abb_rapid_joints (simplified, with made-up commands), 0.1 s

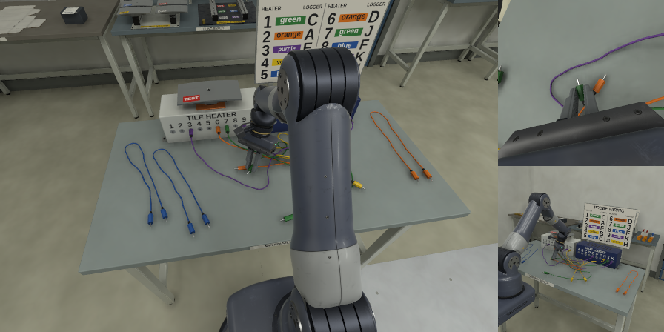R joints -1 47 76 14 73 -144, 514 68 38, -26 22 -94, 66 75 -1, 14. Torso joints 447. Base. Head -9 50. Camera 17 161 648, 63 -11 -77, -15 -99 1
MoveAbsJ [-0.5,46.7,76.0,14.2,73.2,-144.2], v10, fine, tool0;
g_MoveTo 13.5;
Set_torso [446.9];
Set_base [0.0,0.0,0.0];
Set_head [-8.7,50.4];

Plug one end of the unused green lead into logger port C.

MoveAbsJ [2.5,43.6,75.2,17.4,74.8,-133.8], v300, fine, tool0;
g_MoveTo 0.0;
